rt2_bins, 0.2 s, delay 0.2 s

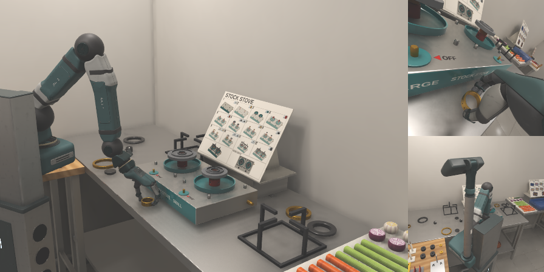R 180 -395 18, 14 1 -99, 6 -100 0, 43, tips 15 18 124, 23 76 125, 6 76 125. Base. Camera -994 -1213 695, 86 43 -29, 45 -89 1

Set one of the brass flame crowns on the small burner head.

0 128 128 137 128 128 128 181 128 128 128 128 128 128 128 128 128 128 128 128
